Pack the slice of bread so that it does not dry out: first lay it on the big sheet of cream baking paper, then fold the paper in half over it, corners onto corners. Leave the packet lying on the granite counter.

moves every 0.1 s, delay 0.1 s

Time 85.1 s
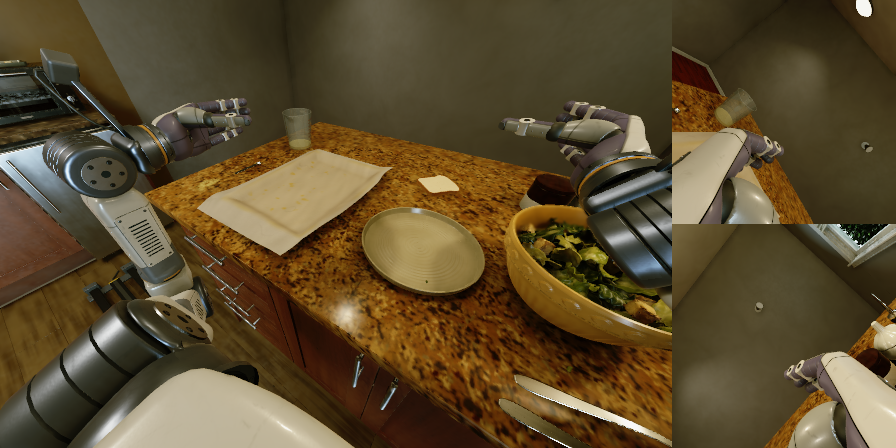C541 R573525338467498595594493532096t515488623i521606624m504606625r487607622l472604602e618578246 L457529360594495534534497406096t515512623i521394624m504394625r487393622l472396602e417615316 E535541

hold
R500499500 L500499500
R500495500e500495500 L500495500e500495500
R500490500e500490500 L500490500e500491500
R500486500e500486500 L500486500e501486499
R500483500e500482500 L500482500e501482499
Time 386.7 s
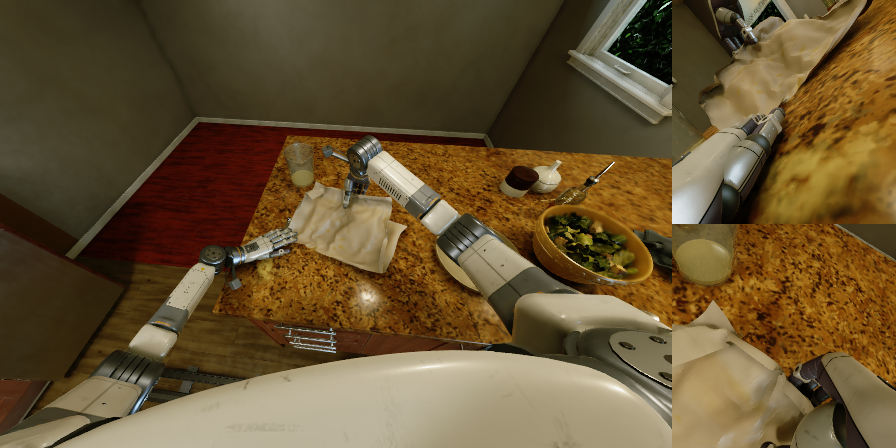C553 R509645384478592467521537590041t515519625i521574625m504574625r488575621l472576609e568602314 L446685351534591522426541447030t556396574i526357597m504346601r482355597l460377585e404625254 E491553

hold
R499501501
Lm500505505
Li501501501
hold
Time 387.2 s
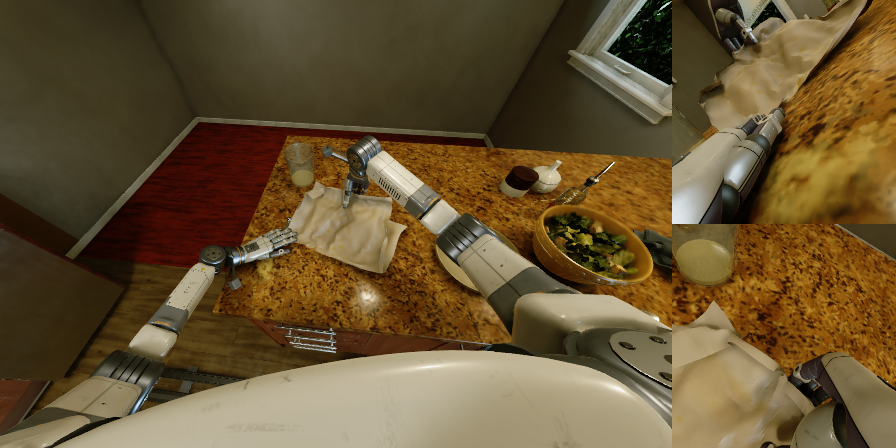C553 R509645384478592467521537590041t515519625i521574625m504574625r488575621l472576609e568602314 L446685351534591522426541447030t556396574i526357597m504346602r482355597l460377585e404625254 E491553

hold
hold
hold
hold
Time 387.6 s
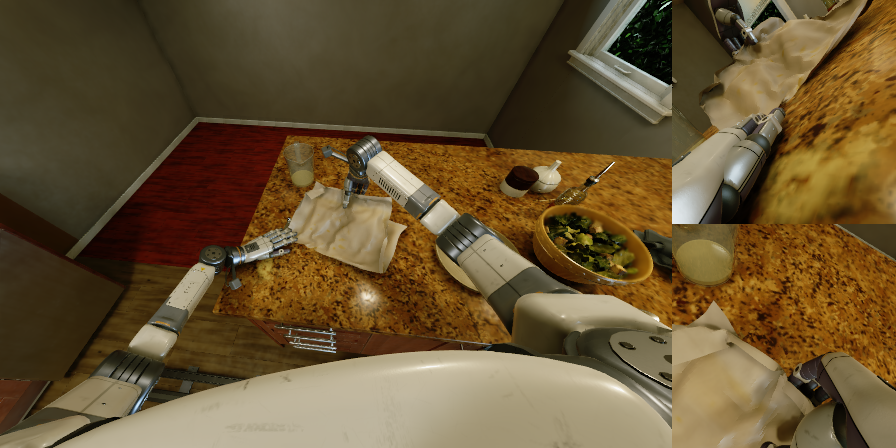C553 R508645384478592467521537590041t515519625i521574625m504574625r488575621l472576609e568602314 L446685351534591522426541447029t556396574i527357597m504347602r482355598l460377585e404625254 E491553

hold
hold
hold
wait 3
R501495504
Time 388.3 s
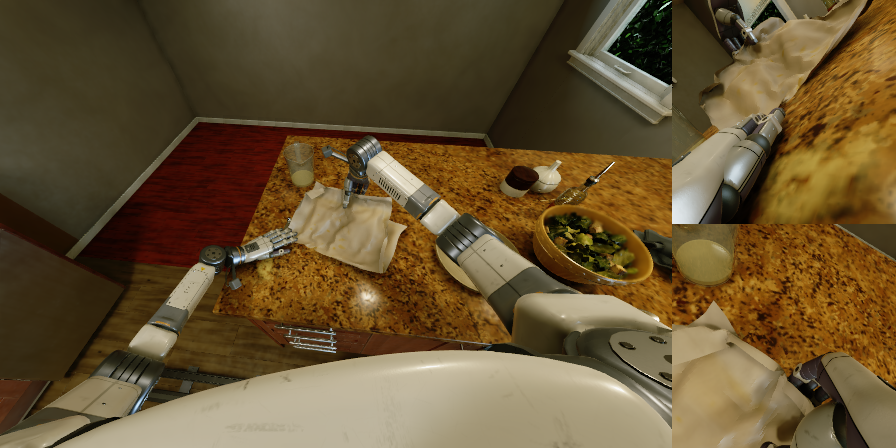C553 R509645384478592467521537590041t515519625i521574625m504574625r488575621l472576609e568602314 L446685351534591522426541447029t556396574i527357597m504347602r482355598l460377585e404625254 E491553

R502489506 Lr501501502
R503486507e502490506
R503487507 Li500500501
R504485508 Lr500501501
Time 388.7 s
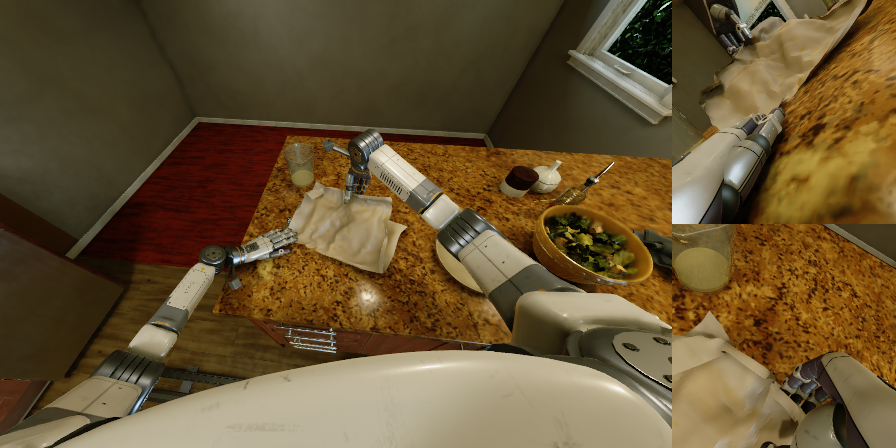C553 R510640386478592467521537590041t515519625i521574625m504574625r488575621l472576609e568599317 L446685351534591522426541447030t556396574i527356597m505346602r483355597l460377585e404625254 E491553

R504483508 Lr500500499
R505479509 Li500500499
R506477509 Li500499498r500502502
R506476509 Lr500502502
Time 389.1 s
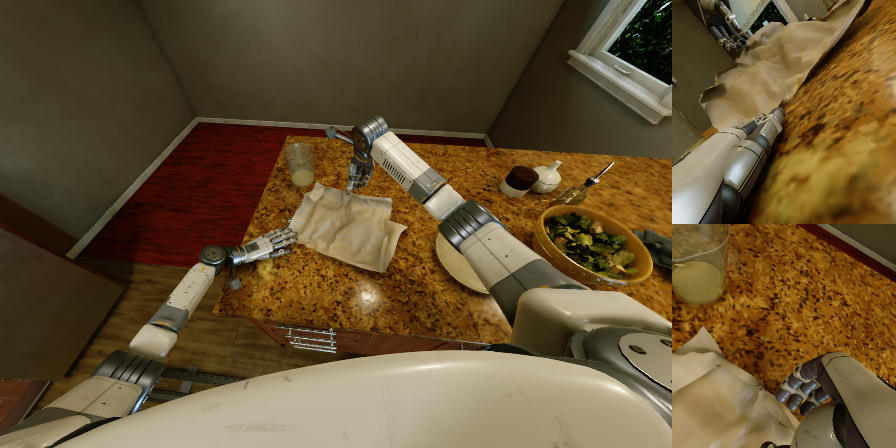C553 R512631390478592467521537590041t515519625i521574625m504574625r488575621l472576609e568595319 L446685351534591522426541447030t556396574i527356597m504346602r483355597l460377585e404625254 E491553

R505479508 Li500499498m500505505
R503488505 Lr500502502
Li500499497
Li500499497
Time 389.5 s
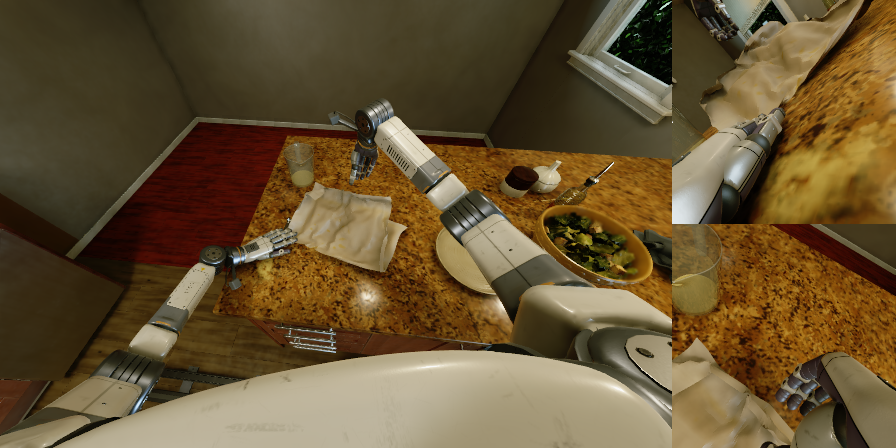C553 R513626392478592467521537590041t515519625i521574625m504574625r488575621l472576609e568592321 L446685351534591522426541447029t556396574i527357597m504347602r482355597l460377585e404625254 E491553

R499500501 Li500499497
Li500498495
Li500497494
Li500496492r500501502
Li500497494
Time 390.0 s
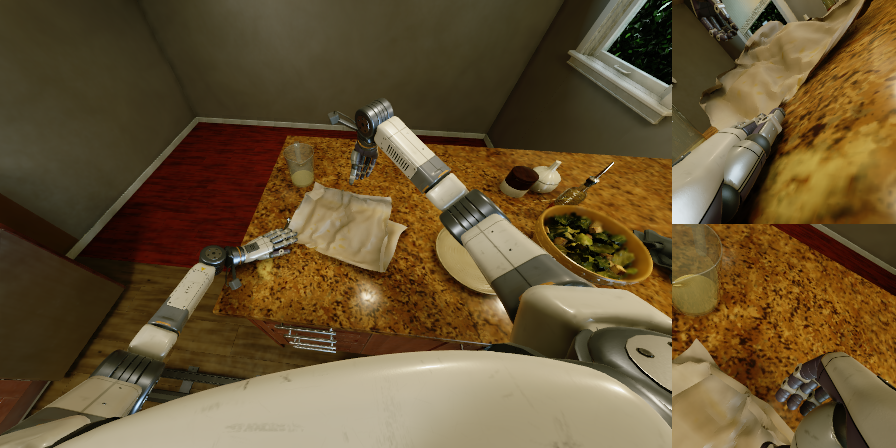C553 R513626392478592467521537590041t515519625i521574625m504574625r488575621l472576609e568592321 L446685351534591522425541447030t556396574i527356596m504347602r482355597l460377585e404625254 E491553

Li500500499
Li500503504
Li500502504m500505506r500502502
Li500502504
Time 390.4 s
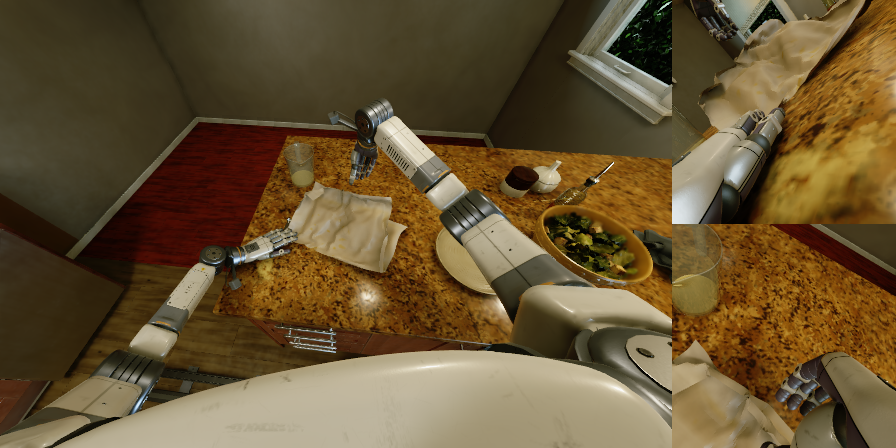C553 R513626392478592467521537590041t515519625i521574625m504574625r488575621l472576609e568592321 L446685351534591522425541447030t556396574i527355594m504347601r482355597l460377585e404625254 E491553

hold
hold
hold
Lm501505506
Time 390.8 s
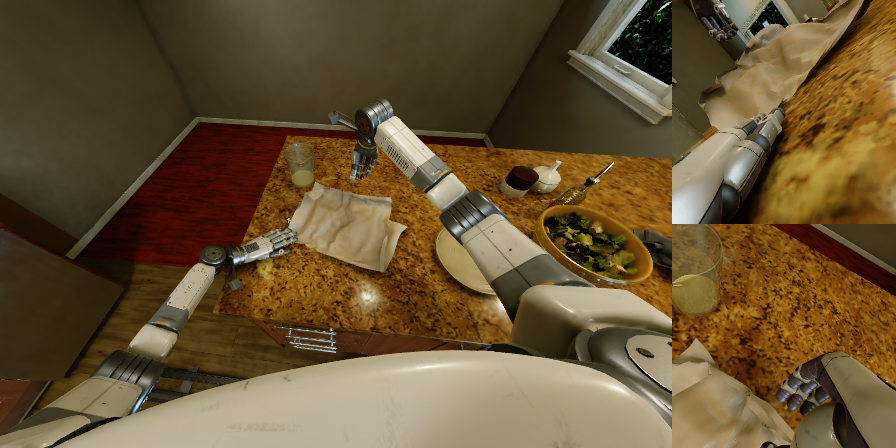C553 R513626392478592467521537590041t515519625i521574625m504574625r488575621l472576609e568592321 L446685351534591523426541447030t556396574i527356597m504346602r482355597l460377585e404625254 E491553

hold
hold
hold
Lm500505505
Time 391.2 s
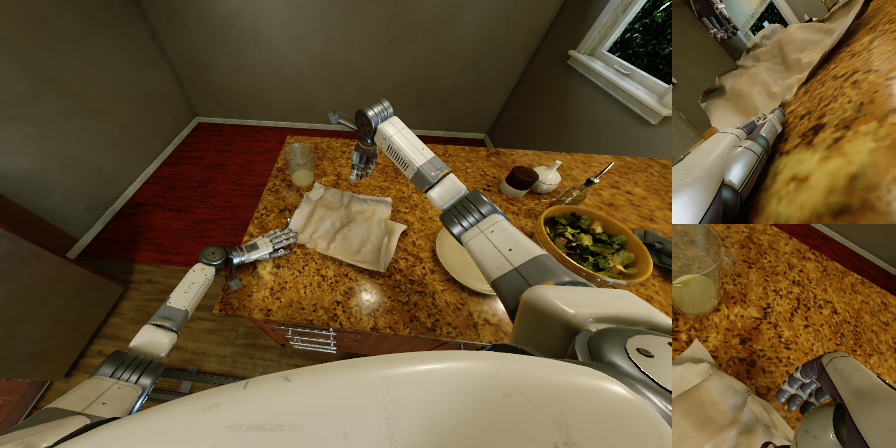C553 R513626392478592467521537590041t515519625i521574625m504574625r488575621l472576609e568592321 L446685351534591523426541447030t556396574i527356597m505346602r482355597l460377585e404625254 E491553

hold
hold
Lr500502502
hold
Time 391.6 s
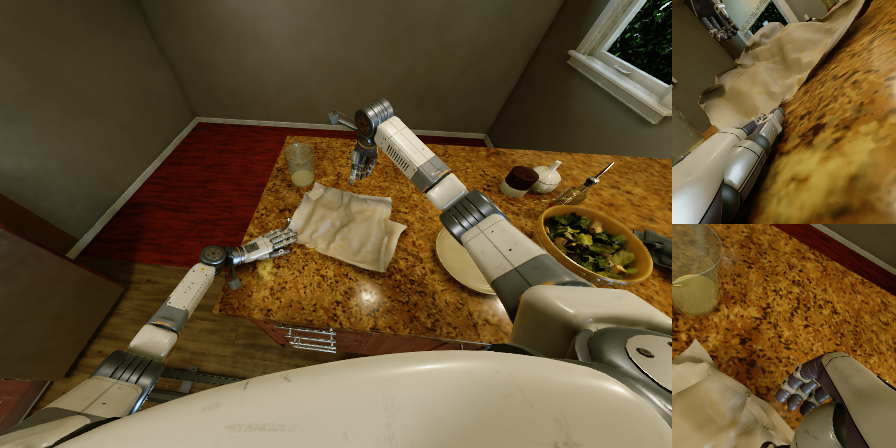C553 R513626392478592467521537590041t515519625i521574625m504574625r488575621l472576609e568592321 L446685351534591523426541447030t556396574i527356597m504346602r482355598l460377585e404625254 E491553

hold
hold
hold
hold
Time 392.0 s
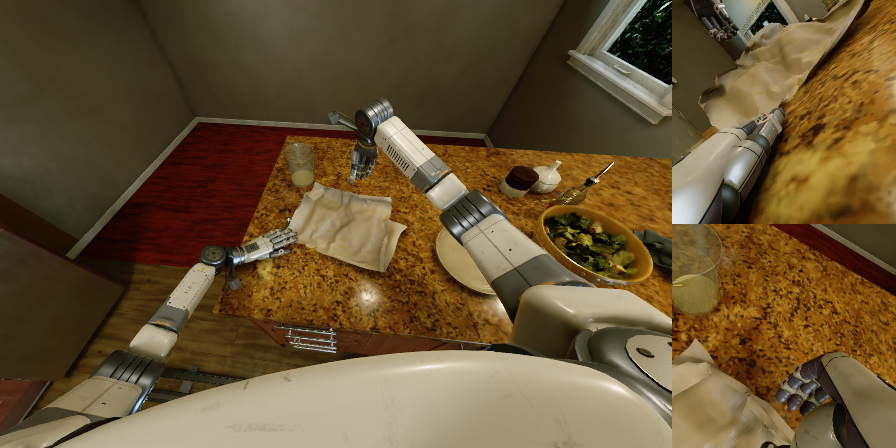C553 R513626392478592467521537590041t515519625i521574625m504574625r488575621l472576609e568592321 L446685351534591523426541447030t556396574i527356597m504347602r482355597l460377585e404625254 E491553

Lm500506505
hold
hold
Lm500505505
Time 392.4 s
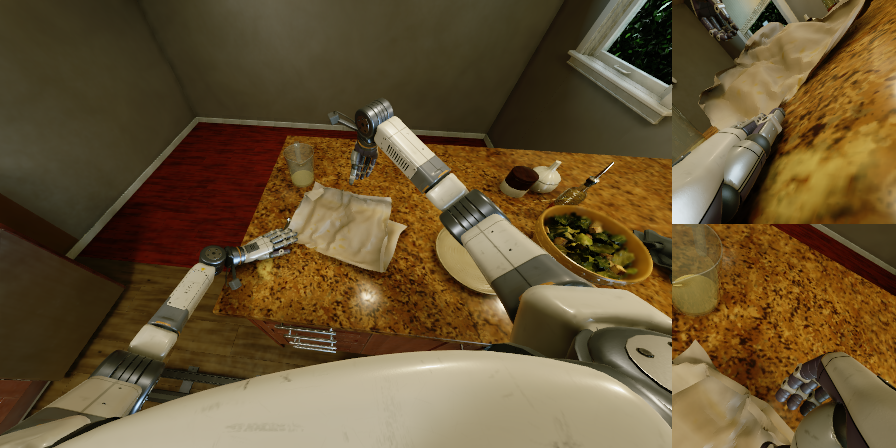C553 R513626392478592467521537590041t515519625i521574625m504574625r488575621l472576609e568592321 L446685351534591523426541447029t556396574i527356597m504347602r482355598l460377585e404625254 E491553

Li500500499m500505506
Li500500499
hold
Li500500499
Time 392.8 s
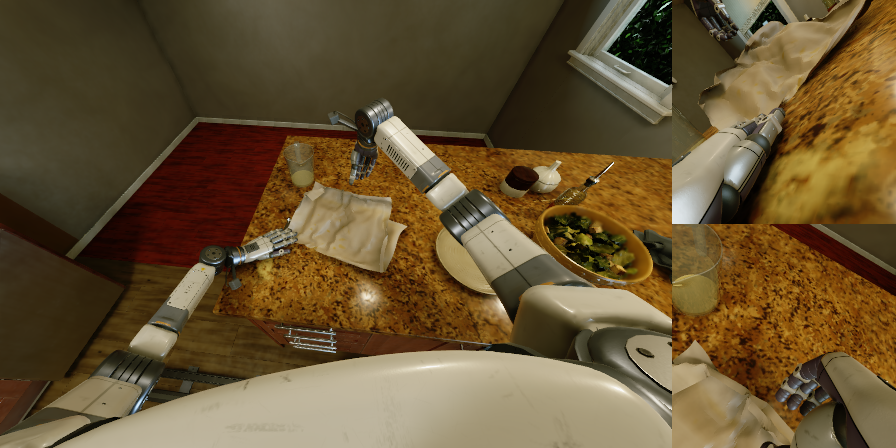C553 R513626392478592467521537590041t515519625i521574625m504574625r488575621l472576609e568592321 L446685351534591523426541447029t556396574i527357598m504347602r482356598l460377585e404625254 E491553

Li500500498m500504505r500501501
Li500500498
Li500500497
Li500499496
